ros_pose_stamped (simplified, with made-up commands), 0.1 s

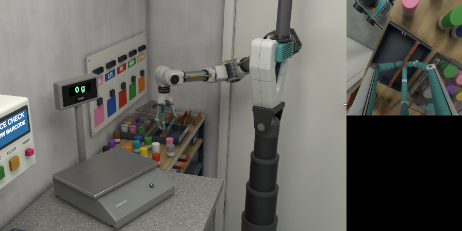R 561 -51 54, 0 -3 -100, 95 30 -1, 4, tips 0 -9 199, 5 5 199, -6 5 199. Base. Camera -602 1605 878, 52 -78 -35, -83 -56 0
pose: {position: {x: 0.5615, y: -0.0509, z: 0.0535}, orientation: {x: 0.590, y: 0.807, z: -0.013, w: 0.008}}
gripper: {position: 0.0035}
thumb: {thumb_x: 0.0000, thumb_y: -0.0094, thumb_z: 0.1995}
index: {index_x: 0.0052, index_y: 0.0049, index_z: 0.1990}
middle: {middle_x: -0.0063, middle_y: 0.0049, middle_z: 0.1993}
base: {forward: 0.0000, left: 0.0000, turn_left: 0.000}

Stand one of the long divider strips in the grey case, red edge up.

pose: {position: {x: 0.5614, y: -0.0502, z: 0.0563}, orientation: {x: 0.591, y: 0.807, z: -0.013, w: 0.008}}
gripper: {position: 0.0084}
thumb: {thumb_x: 0.0000, thumb_y: -0.0129, thumb_z: 0.1995}
index: {index_x: 0.0092, index_y: 0.0069, index_z: 0.1990}
middle: {middle_x: -0.0098, middle_y: 0.0063, middle_z: 0.1993}
base: {forward: 0.0001, left: 0.0001, turn_left: 0.000}
